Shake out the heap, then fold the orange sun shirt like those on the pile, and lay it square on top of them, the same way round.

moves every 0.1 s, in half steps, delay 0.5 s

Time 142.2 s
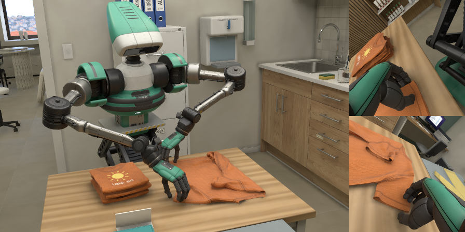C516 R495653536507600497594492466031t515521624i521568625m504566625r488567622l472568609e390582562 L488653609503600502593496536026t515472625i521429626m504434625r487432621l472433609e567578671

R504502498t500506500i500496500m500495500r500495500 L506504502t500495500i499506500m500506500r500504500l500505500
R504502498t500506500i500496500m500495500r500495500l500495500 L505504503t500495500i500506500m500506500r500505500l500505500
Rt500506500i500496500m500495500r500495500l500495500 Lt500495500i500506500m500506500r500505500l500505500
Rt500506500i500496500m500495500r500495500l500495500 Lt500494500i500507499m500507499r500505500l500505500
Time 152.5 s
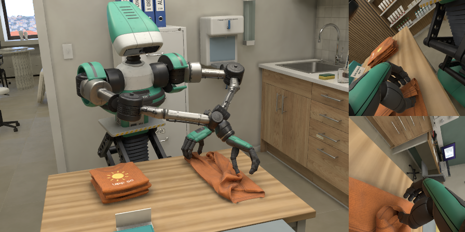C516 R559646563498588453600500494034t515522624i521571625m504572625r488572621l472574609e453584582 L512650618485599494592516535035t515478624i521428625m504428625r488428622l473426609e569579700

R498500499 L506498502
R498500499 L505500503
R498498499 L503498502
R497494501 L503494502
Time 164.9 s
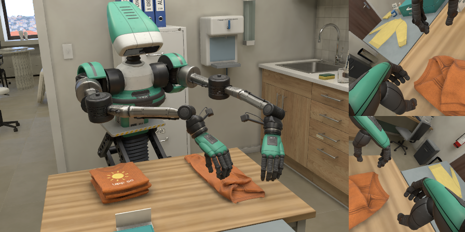C516 R530628526503600504576500435041t515519624i521575625m504575625r488575621l472577609e428579566 L573637540491600502518499598046t515484624i521423625m504423625r488422622l473420609e543580635

R506516502501500498500 L480528475498484492500
R504518500501500498500 L485526479499486494500
R504518500 L489524484499490494500i500499500
R506516502501502498500 L492520487500492496500
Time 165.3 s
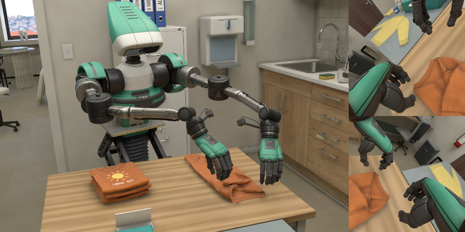C516 R530629526504600505576500435035t515523624i521573625m504573625r488574621l472576609e429580566 L571640537495600502510499599036t515477624i521427625m504424625r488425622l473423609e543581635

R506516502501502498500 L496518495
R504516500 L498516499
R504516500501500498500 L502514501
R504514500502500497500 L499514502
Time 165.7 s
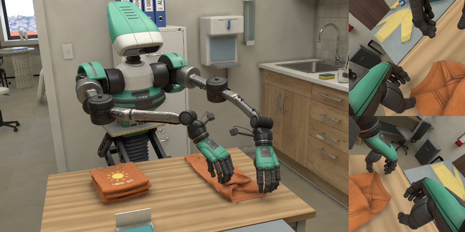C516 R532633526504600506576501435037t515521624i521573625m504573625r488574621l472576609e430582567 L568646532499600501500499600040t515480624i521426626m504425626r488425622l473423609e540583633

R504512500 L499512502
R503510499 L500510500
R503506502 L498506499
R502504501 L499504502
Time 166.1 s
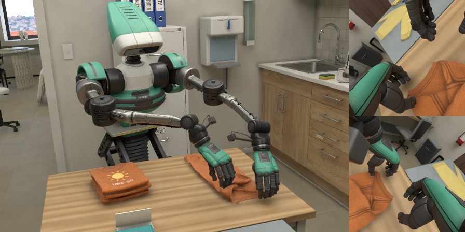C516 R533636526505600507576500435037t515521624i521573625m504573625r488574621l472576609e431583568 L567649532500600501498499600040t515480624i521426626m504425626r488425622l473423609e537585631

L499504502
Lt501500500
L500504500
hold
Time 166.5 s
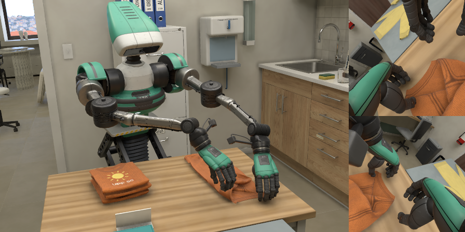C516 R534638526506600508576500435037t515521624i521573625m504573625r488574621l472576609e432585568 L567651532500600501498499600040t515481624i521426626m504425626r488425622l473423609e534587629

hold
hold
Lt501498501i500503500m500503500r500503500l500501500
Lt501496501i500506500m500506500r500505500l500504500
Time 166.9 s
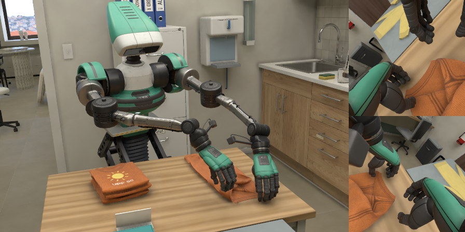C516 R534639526506600507576500435037t515521624i521573625m504573625r488574621l472576609e432585568 L567651532500600501498499600040t514480624i521426626m504425626r488425622l473423609e534587630

Lt501495500i500506500r500505500l500504500
Lt500494500i500506500m500506500r500505500l500504500
Lt500493500i500506500m500506500r500505500l500505500
Lt500494500i500506500m500506500r500505500
Lt500493500i500506500m500506500r500505500l500505500
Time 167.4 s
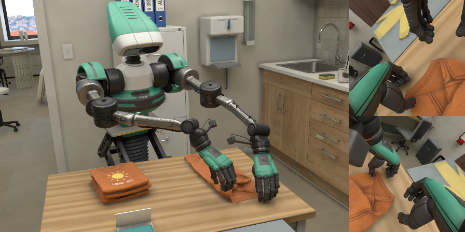C516 R534639526507600507576500435037t515521624i521573625m504573625r488574621l472576609e432585568 L567651532500600501498499600036t515480625i521428626m504428626r488428622l473424609e534587629

Lt501492499i500506499m500506499r500505500l500505500
Lt501492499i500506499m500506499r500505500l500505500
L500506500t501492499i500506500m500505500r500506500l500506500
Lm500505500r500506500l500506500
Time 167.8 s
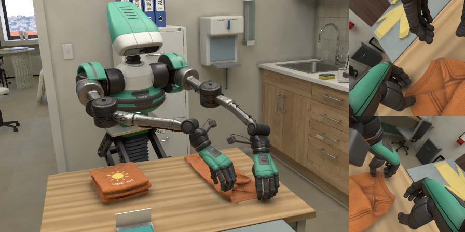C516 R534639527507600507576500435037t515521624i521573625m504573625r488574621l472576609e432585568 L567651532500600501498499600025t514476625i521436626m504436626r488434622l472430609e534587629

Lt500494499i500504500m500505500r500506500l500506500
Lt500494500i500506500m500505500r500506500l500506500
Lt500494500i500506500m500505500r500506500l500506500
Lt500494500i500506499m500505500r500506500l500506500
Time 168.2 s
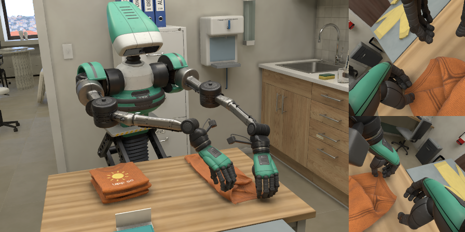C516 R534639527507600507576500435037t515521624i521573625m504573625r488574621l472576609e432585568 L567651532500600501498499600013t515471625i521442625m504442625r488439622l472436609e534587629

Lt500499499i500505498m500505499r500505499l500506500
Lt501485495i499507497m500503498l501505500
Lt503473489i498512494m500505496
Lt505464483i498516492m501507495r500501500
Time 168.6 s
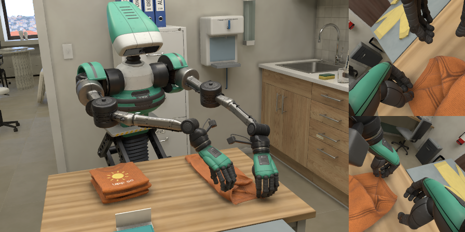C516 R534639527507600507576500435037t515521624i521573625m504573625r488574621l472576609e432585568 L567651532500600501498499600003t515466625i521449626m504448626r488448622l472444610e534587630

Lm501506497
L501502503
L500502504t506472485
L500502507
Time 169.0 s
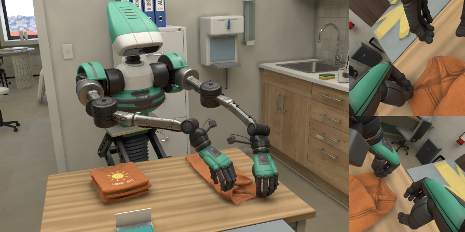C516 R534639526507600507576500435037t515521624i521573625m504573625r488574621l472576609e432585568 L567651532500600501498499600000t514460623i521453624m504453624r488453621l473450610e534587630

L500504507m499508496
L499504509
L499504509e520488513
L500504507
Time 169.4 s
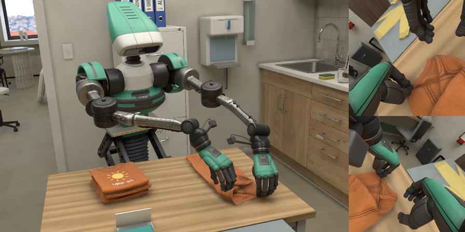C516 R534639526507600507576500435037t515521624i521573625m504573625r488574621l472576609e432585568 L567652532500600501498499600000t514456623i521452625m506452625r488453621l473451610e537586631

L501504506
L501504506
L501504506500500500500
hold
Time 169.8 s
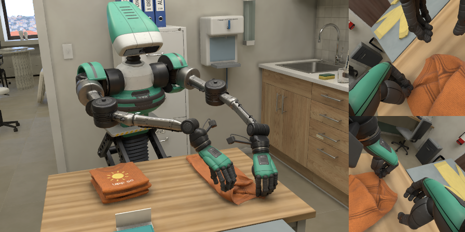C516 R534639526507600507576500435037t515521624i521573625m504573625r488574621l472576609e432585568 L567652533500600501498499600000t513455622i521452625m503452624r488453621l473451610e541585634

hold
hold
hold
hold
